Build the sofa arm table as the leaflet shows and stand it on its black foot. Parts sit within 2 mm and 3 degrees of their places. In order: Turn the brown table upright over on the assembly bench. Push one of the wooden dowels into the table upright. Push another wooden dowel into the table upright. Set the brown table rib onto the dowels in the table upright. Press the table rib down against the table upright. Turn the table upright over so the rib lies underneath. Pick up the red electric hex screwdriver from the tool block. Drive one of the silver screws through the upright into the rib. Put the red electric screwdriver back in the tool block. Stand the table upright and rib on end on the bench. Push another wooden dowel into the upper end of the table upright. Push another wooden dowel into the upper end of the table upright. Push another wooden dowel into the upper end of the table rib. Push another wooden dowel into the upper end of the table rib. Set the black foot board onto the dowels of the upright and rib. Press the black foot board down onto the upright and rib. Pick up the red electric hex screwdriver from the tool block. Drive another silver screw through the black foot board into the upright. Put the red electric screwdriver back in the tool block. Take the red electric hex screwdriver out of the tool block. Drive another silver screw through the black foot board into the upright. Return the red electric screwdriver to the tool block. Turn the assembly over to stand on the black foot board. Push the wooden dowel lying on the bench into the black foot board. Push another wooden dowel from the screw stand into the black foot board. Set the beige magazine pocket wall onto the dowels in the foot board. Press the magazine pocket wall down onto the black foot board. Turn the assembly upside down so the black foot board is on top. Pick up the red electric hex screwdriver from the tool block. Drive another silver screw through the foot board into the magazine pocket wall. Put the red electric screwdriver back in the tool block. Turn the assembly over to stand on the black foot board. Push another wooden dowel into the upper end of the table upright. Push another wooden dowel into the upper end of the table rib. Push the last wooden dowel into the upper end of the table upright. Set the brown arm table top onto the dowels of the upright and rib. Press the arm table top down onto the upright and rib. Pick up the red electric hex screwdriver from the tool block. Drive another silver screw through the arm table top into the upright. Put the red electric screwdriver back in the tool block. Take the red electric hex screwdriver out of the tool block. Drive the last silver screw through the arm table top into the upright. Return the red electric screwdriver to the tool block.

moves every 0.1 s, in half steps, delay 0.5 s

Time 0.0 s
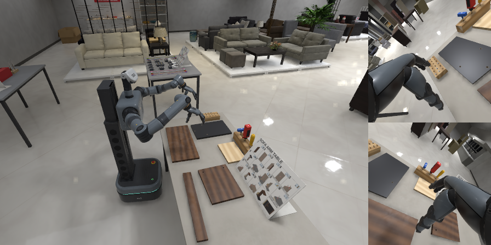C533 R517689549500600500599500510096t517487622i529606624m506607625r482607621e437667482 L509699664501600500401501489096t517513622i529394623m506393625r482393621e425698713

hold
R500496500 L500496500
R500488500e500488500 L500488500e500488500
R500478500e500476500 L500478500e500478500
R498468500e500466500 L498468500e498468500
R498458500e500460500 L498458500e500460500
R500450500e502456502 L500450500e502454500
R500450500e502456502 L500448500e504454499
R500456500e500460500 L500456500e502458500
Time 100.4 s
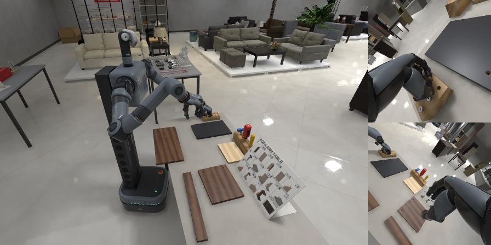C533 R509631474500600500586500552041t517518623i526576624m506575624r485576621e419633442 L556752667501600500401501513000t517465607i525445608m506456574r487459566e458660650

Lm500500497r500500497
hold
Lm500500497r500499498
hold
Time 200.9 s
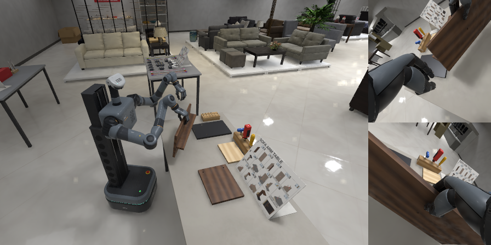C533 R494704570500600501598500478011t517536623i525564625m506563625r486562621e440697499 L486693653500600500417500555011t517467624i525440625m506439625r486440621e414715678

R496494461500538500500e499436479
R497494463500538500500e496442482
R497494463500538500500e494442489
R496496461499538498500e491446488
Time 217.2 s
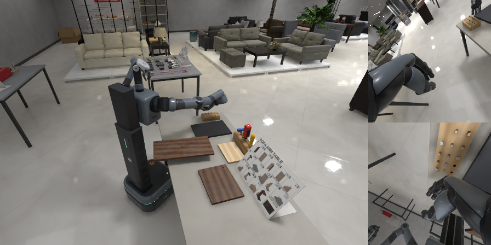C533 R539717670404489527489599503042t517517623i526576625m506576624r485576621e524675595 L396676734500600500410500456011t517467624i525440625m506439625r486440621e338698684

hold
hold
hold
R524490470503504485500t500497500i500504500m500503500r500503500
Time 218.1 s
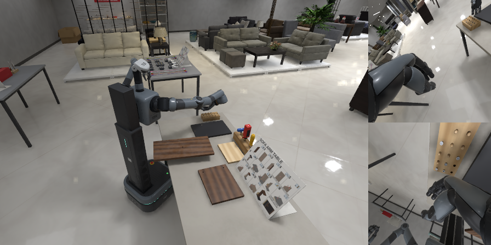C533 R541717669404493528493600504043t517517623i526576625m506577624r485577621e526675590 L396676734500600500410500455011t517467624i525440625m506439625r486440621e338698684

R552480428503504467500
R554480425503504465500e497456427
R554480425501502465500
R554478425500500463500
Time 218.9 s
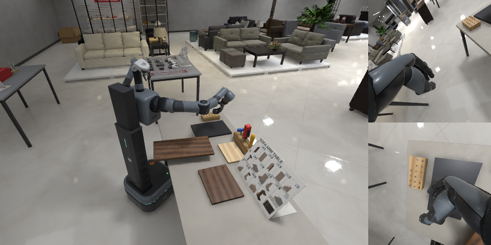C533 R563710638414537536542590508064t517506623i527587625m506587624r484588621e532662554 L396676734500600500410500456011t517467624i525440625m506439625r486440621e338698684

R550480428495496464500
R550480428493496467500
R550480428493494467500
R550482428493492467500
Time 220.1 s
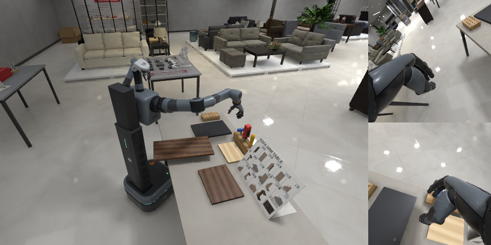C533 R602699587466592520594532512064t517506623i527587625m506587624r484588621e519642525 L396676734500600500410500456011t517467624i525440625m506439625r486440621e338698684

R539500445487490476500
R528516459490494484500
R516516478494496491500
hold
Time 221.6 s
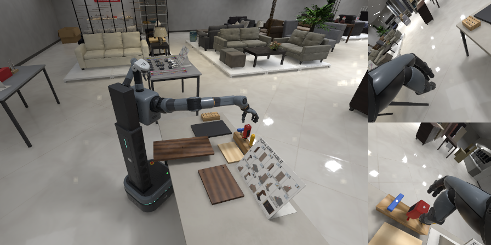C533 R621698562500600500597500524064t517506623i527587625m506587624r484588621e515638521 L396676734500600500410500456011t517467624i525440625m506439625r486440621e338698684

R501530494
R501532496
R500536498
R498538500
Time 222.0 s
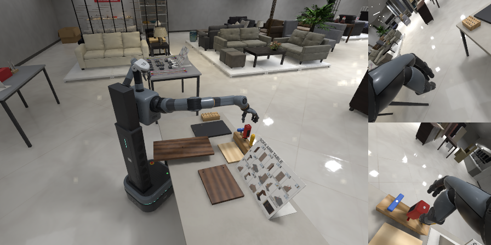C533 R621698562500600500597500524064t517506623i527587625m506587624r484588621e515638521 L396676734500600500410500456011t517467624i525440625m506439625r486440621e338698684

R500538500
R500540500
R500540500
R500540500
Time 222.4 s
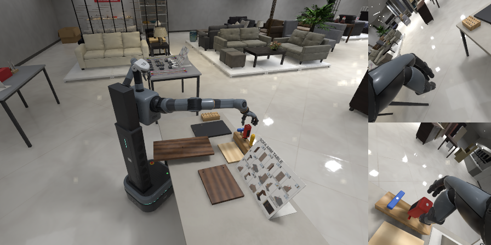C533 R621705561500600500597500524064t517506623i527587625m506587624r484588621e515639521 L396676734500600500410500456011t517467624i525440625m506439625r486440621e338698684

R500540500
R500536500
R500522498
hold
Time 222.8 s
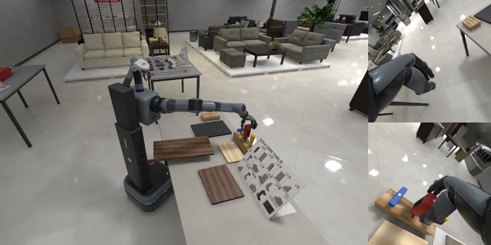C533 R621715561500600500597500524064t517506623i527587625m506587624r484588621e517642522 L396676734500600500410500456011t517467624i525440625m506439625r486440621e338698684

hold
Rt500505500i500497500m500497500r500498500
Rt500507500i499495500m500495500r500495500
Ri499495500m500495500
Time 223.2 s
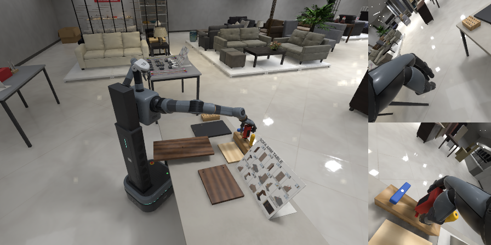C533 R621721561500600500597500524064t517506623i527587625m506587624r484588621e518645522 L396676734500600500410500456011t517467624i525440625m506439625r486440621e338698684

Rt500506500i499495500m500495500r500495500
Ri500495500m500495500r500495500
Rt500504500i500495500m500495500r500495500
Rt500503500i500495500m500495500r500495500
Rt500503500i500495500m500495500r500495500
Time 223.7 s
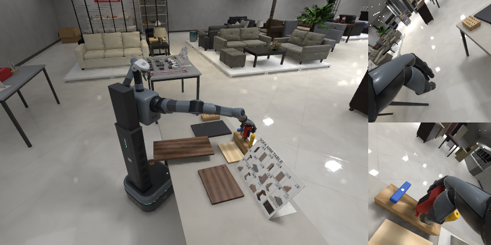C533 R621722561500600500597500524059t517510623i527585625m506585624r484586621e518645522 L396676734500600500410500456011t517467624i525440625m506439625r486440621e338698684

Rt500503500i500501500m500495500r500495500
Rt500503500i500502500m500495500r500495500
Rt500503500i500502500m500501500r501494500
Rt500499500i500499500m500499500r500496500
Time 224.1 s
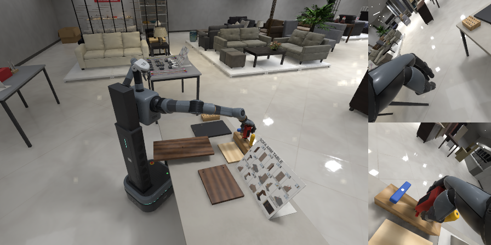C533 R621722561500600500597500524047t517515623i526579625m506579624r484580621e518645522 L396676734500600500410500456011t517467624i525440625m506439625r486440621e338698684

Rt501517497i499489498m500494498
Rt503535489i498479495m500487496
Rt505547480i498473492m500484495
Rm500484495
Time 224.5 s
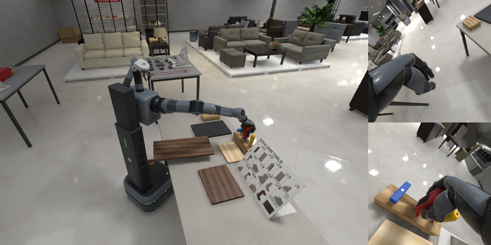C533 R621722561500600500597500524041t517518623i526577625m506575625r485574621e518645522 L396676734500600500410500456011t517467624i525440625m506439625r486440621e338698684

Rt506545479i498472491m500481494r500497500
Rt507545479i498471491m500480494
hold
R500498500
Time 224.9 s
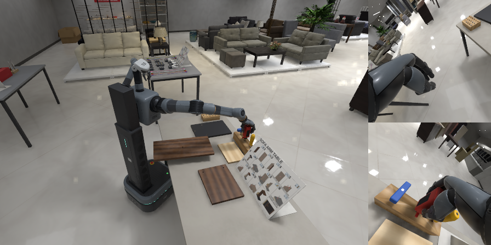C533 R621722561500600500597500524037t517521623i526575624m506575625r485570621e518645522 L396676734500600500410500456011t517467624i525440625m506439625r486440621e338698684

R500492500
R500482500
R500466500
R498454500
R498444500
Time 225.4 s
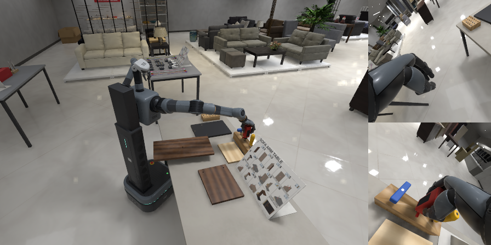C533 R621722561500600500597500524035t516523623i526574624m506575625r485570622e518645522 L396676734500600500410500456011t517467624i525440625m506439625r486440621e338698684

R498444502
R500446500t509545478r500498499
R500446500
R500440500
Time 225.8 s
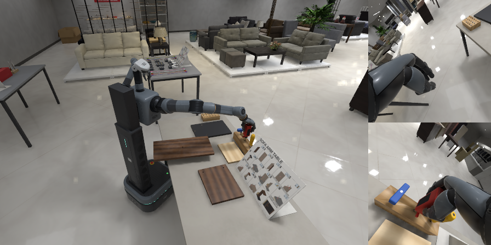C533 R621718561499600500597501524035t515523623i526574624m506575625r485570622e517644522 L396676734500600500410500456011t517467624i525440625m506439625r486440621e338698684

R494434501
R483424514500496500500
R465422530500490500500
R442444547500482500500e470472482
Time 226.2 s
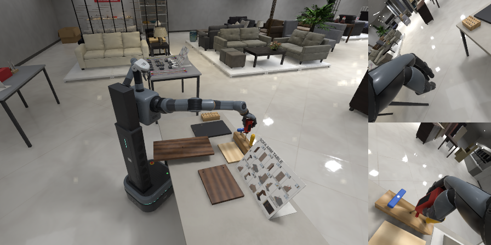C533 R621706561500600500597500524035t516523623i526574624m506575625r485569622e515640521 L396676734500600500410500456011t517467624i525440625m506439625r486440621e338698684

R425476561500478500500
R418492566500476500500
R418498566500476500500
R418498568500476500500
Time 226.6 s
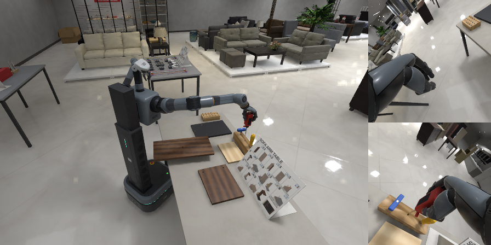C533 R617690564500600500596500527035t517523623i526575624m506575625r485569621e512634520 L396676734500600500410500456011t517467624i525440625m506439625r486440621e338698684

R418498568500476502500
R419498570500474502500
R421498572500474500500
R424500575500476500500
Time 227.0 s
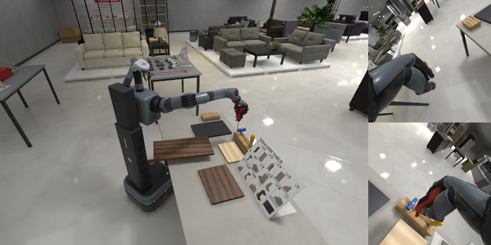C533 R602687576501600499591500542035t517523623i526575624m506575625r485569621e506630516 L396676734500600500410500455011t517467624i525440625m506439625r486440621e338698684

R427498579502476502500
R431498582500474502500
R436498585500472500500
R441498588500472500500
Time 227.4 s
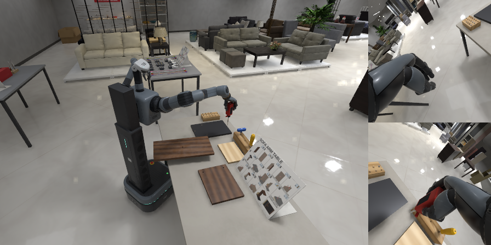C533 R582687593501600499580500560035t518523623i526575624m506575625r485569621e500625514 L396676734500600500410500456011t517467624i525440625m506439625r486440621e338698684

R445498589500472502500
R450498592500474502500
R454500593502474500500
R459500597502472500500
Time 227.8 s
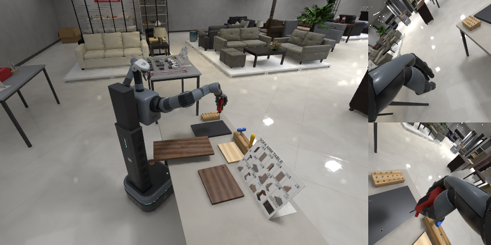C533 R567687610501600499567500574035t518523623i526575624m506575625r485569621e504628516 L396676734500600500410500456011t517467624i525440625m506439625r486440621e338698684

R461498598500472500500
R464496600500474500500e556558580
R464498602502474500500
R464498602502472500500
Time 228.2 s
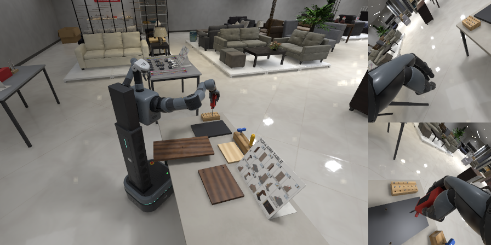C533 R556687630501600500550500587035t518523623i526575624m506575625r485569621e516638523 L396676734500600500410500456011t517467624i525440625m506439625r486440621e338698684

R467504595500474500500
R473528577500478500500
R479556556502484500500t506545479m500480493
R489572527502492500500
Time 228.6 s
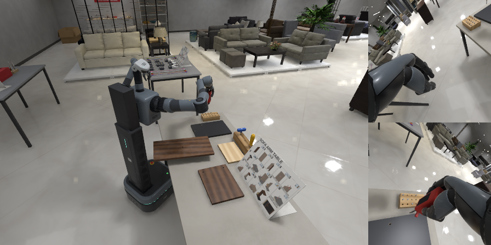C533 R549687649501600499534500594035t518523623i526575624m506575625r485569621e526648535 L396676734500600500410500456011t517467624i525440625m506439625r486440621e338698684

R497568507
R502540498
R499512496
hold
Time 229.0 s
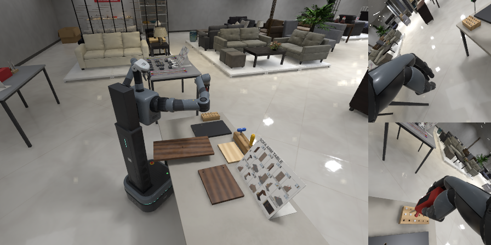C533 R542693670500600499514501599035t518523623i526575624m506575625r485569621e533660557 L396676734500600500410500455011t517467624i525440625m506439625r486440621e338698684

hold
R500496500
hold
R502504498500500498500
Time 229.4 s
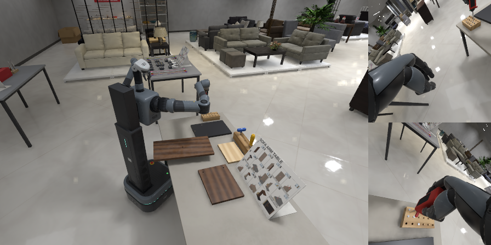C533 R542703671500600500513500599035t517523623i526575624m506575625r485569621e533664558 L396676734500600500410500456011t517467624i525440625m506439625r486440621e338698684

R507514492498500498500
R507520492498500498500
R503516495
R500508498
hold
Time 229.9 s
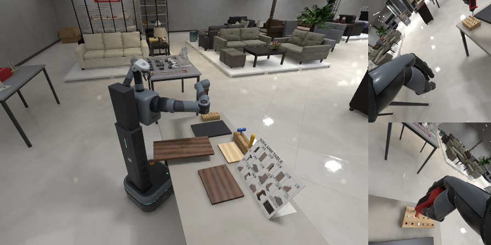C533 R542703671500600500513500599035t517523623i526575624m506575625r485569621e532664557 L396676734500600500410500456011t517467624i525440625m506439625r486440621e338698684

hold
hold
hold
hold
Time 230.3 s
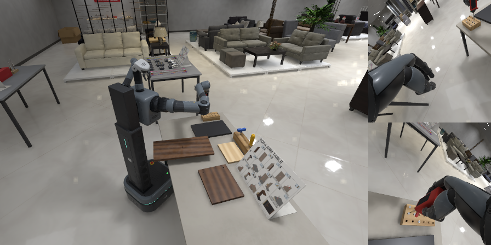C533 R543707670501600499513501599035t517523623i526575624m506575625r485569621e532665557 L396676734500600500410500456011t517467624i525440625m506439625r486440621e338698684

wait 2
R498500498
R500506498
R500508500
R500508500
R500506500
R500506498
R500508498
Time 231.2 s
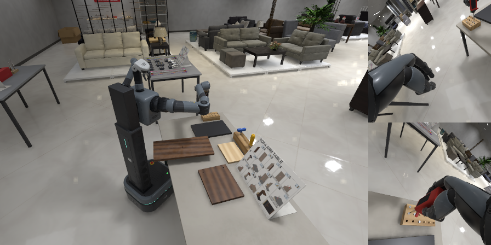C533 R543707670501600499513501599035t517523623i526575624m506575625r485569621e532665557 L396676734500600500410500456011t517467624i525440625m506439625r486440621e338698684

R500510498
hold
hold
hold
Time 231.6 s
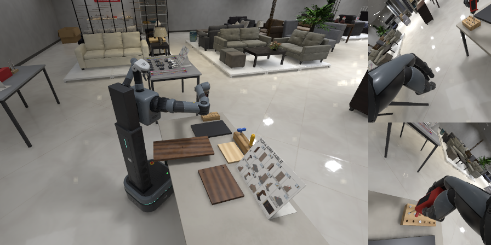C533 R543709670502600499513501599035t517523623i526575624m506575625r485569621e532666557 L396676734500600500410500456011t517467624i525440625m506439625r486440621e338698684

hold
R500510498
hold
R502510498
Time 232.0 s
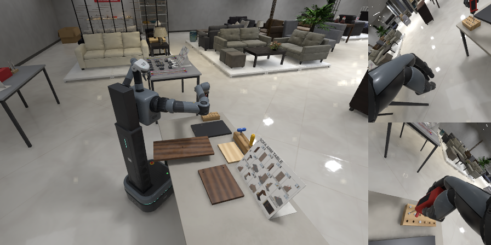C533 R542709670502600500513500599035t517523623i526575624m506575625r485569621e532666556 L396676734500600500410500456011t517467624i525440625m506439625r486440621e338698684

R503510497
R504510501
R503510503
R498510502
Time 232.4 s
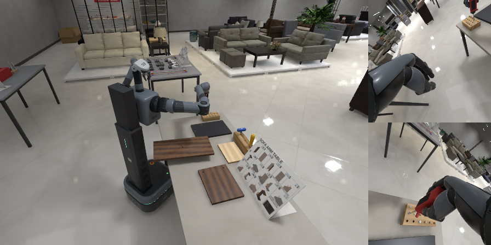C533 R542709670502600499513500599035t517523623i526575624m506575625r485569621e532666556 L396676734500600500410500456011t517467624i525440625m506439625r486440621e338698684

R496510501
R498510498
R499510496
hold
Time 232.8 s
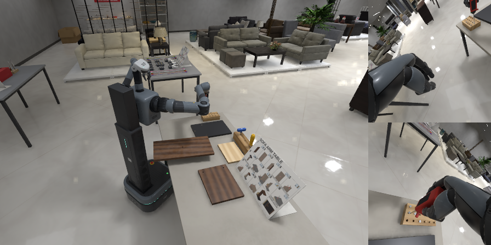C533 R543709670502600499513501599035t517523623i526575624m506575625r485569621e532666556 L396676734500600500410500456011t517467624i525440625m506439625r486440621e338698684

R504510499
hold
hold
hold
